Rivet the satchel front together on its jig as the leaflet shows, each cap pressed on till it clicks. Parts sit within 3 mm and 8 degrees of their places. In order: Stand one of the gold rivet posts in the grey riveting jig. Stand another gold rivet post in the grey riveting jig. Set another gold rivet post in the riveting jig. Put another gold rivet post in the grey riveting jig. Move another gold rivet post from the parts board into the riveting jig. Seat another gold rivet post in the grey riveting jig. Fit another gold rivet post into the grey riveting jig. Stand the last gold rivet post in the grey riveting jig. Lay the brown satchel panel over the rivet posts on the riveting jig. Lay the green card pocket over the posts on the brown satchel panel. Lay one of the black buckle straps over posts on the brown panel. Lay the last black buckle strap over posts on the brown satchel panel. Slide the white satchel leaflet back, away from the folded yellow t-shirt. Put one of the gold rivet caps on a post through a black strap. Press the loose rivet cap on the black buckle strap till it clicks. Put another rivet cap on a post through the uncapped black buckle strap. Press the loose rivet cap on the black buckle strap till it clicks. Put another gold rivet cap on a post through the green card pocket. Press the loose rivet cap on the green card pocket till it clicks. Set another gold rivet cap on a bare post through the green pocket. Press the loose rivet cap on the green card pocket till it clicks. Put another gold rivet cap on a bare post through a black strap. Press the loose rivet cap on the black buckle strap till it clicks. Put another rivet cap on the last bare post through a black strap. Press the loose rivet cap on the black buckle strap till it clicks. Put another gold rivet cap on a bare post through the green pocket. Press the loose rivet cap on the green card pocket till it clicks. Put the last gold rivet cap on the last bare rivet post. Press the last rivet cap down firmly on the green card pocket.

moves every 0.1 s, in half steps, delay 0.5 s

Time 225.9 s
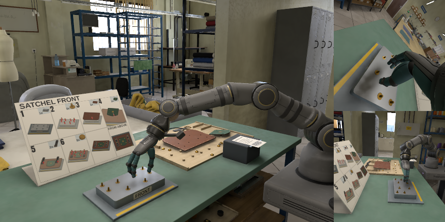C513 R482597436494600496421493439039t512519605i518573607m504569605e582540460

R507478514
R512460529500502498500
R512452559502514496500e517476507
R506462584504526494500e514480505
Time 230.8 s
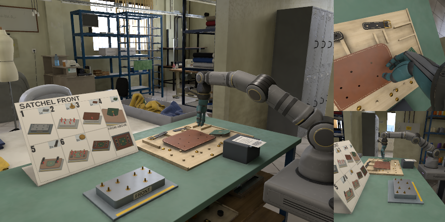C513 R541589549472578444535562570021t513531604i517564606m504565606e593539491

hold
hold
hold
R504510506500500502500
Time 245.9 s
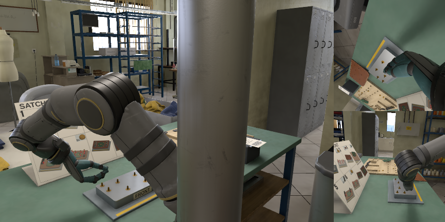C513 R456583414584511553493599490000t517543603i517550605m504557605e478523354

hold
R500516500
R502536500
R502560500
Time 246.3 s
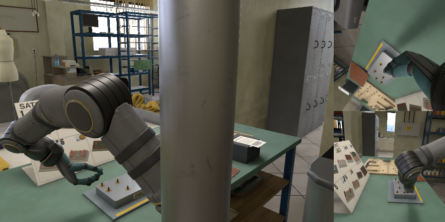C513 R454583412584511553493599490000t517543603i517550605m504557605e475523351

R502570500
R502562500
R502546500
R502524500
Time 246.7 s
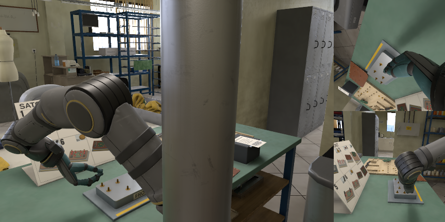C513 R454584412584511553493599490000t517543603i517550605m504557605e475524351

R502510500
hold
hold
R500500502
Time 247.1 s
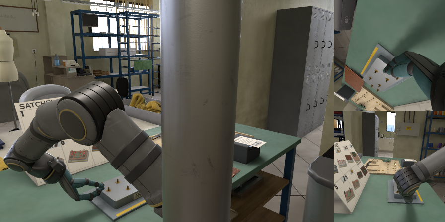C513 R454597412584511553494599490000t517543603i517550605m504557605e470528352

hold
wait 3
R502490500e500490498
R502474500e500474498
R502454502e500458498
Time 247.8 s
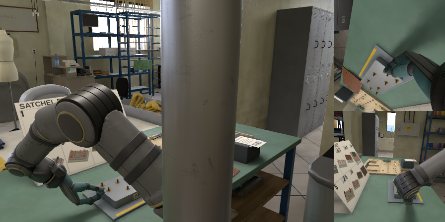C513 R454598412584511553493599490000t517543603i517550605m504557605e470528352

R500440502e502448500
R500438502e502446500
R500442502e502446500
R502448502e500448500
R502454502e498450500
R502466500e494458502
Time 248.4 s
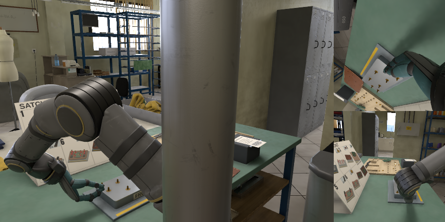C513 R454594412584511553493599490000t517543603i517550605m504557605e470524352

hold
hold
R500500502
hold
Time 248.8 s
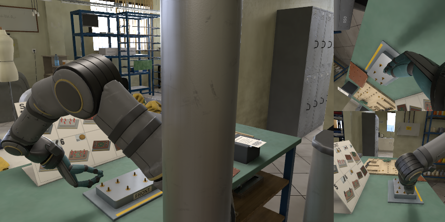C513 R454583412584511553493599490000t517543603i517550605m504557605e471514352

hold
hold
Rt497492501i501509501m500508500
Rt496488502i501511501
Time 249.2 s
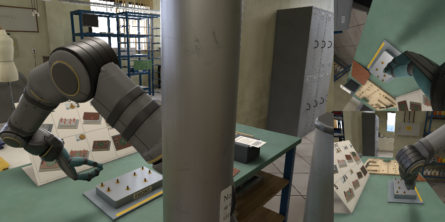C513 R454579412584511553493599490000t517543603i517550605m504557605e470509352

Rt496489501i501511500
Ri500509500
Ri500505500
hold
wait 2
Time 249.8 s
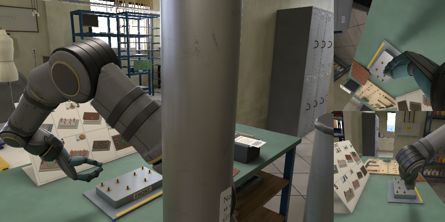C513 R454579412584511553493599490009t515538604i517556605m504562605e470509352

hold
R491498493500508506500
R481498481499516510500
R468498470499526518500
R461498463500532522500
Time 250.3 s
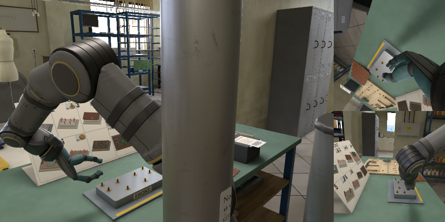C513 R454579412584511553493599490020t513531604i518564605m504565605e470509352

R457498461500536526500
R457498459500538526500
R457498459498538526500
R457498457498538524500
R457496457498538524500
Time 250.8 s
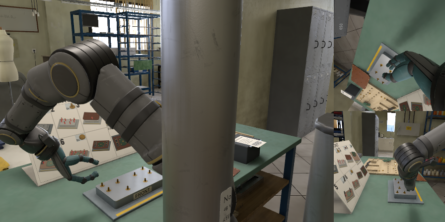C513 R451579409587516546487599491021t513531604i518564605m504565605e469510353

R457496459500538526500
R459496459500538526500
R459498459500538526500
R459498459500538526500
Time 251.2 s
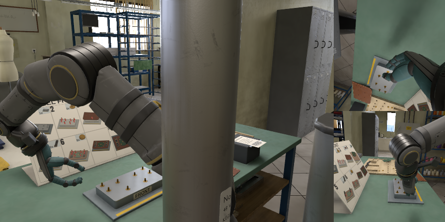C513 R444580400592530526470595496021t513531604i518564605m504565605e469511354

R459498459500538526500
R461498457498536526500
R461498459498536524500
R468498466499530520500
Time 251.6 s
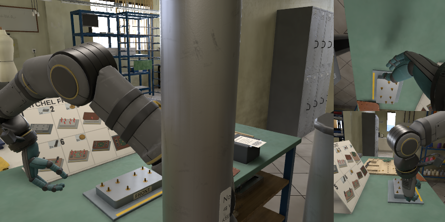C513 R436580392590544504456590504021t513531604i518564605m504565605e469511354

R478498475499522516500
R489498487
R496498496
hold
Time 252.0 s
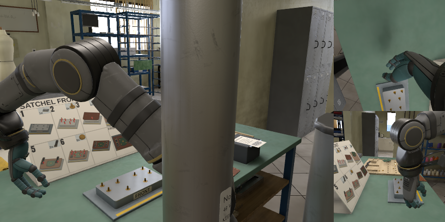C513 R427580382579559482443581517021t513531604i518564605m504565605e471508352

hold
hold
B500498500
B500493500
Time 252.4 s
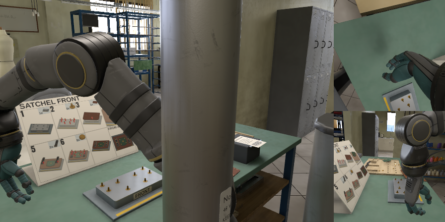C513 R423580378570566472439576524021t513531604i518564605m504565605e473506351

B500484500
B500475500
B500466500
B500459500
B500451500
